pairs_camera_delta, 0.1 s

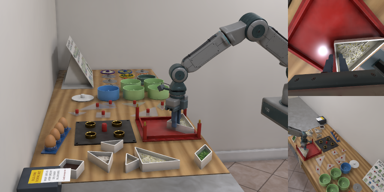R 137 119 1549, -2 95 30, 59 -23 77, 16. Base. Camera 609, 2 -95 -30

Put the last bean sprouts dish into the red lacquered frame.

position x=+1 y=-2 z=+0 rotation rx=+0.1 ry=+0.0 rz=+0.0
